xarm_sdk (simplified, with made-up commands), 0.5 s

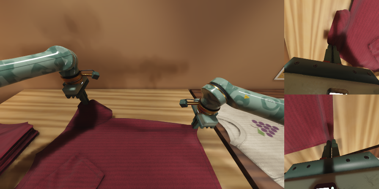R 527 -240 64, 16 0 -99, 99 1 16, 5. L 607 269 140, 14 0 -99, -99 0 -14, 4. Base. Head 0 36. Camera 211 0 461, 81 0 -58, 0 -100 0
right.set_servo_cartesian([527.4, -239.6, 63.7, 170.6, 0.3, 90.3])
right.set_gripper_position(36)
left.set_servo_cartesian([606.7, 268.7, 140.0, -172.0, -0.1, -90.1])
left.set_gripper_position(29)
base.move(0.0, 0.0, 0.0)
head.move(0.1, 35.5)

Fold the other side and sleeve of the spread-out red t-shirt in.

right.set_servo_cartesian([499.0, -239.1, 76.4, 163.8, 0.2, 90.3])
right.set_gripper_position(0)
left.set_servo_cartesian([539.2, 270.2, 172.2, -167.5, -0.1, -90.1])
left.set_gripper_position(24)
base.move(-0.1, 0.0, 0.0)
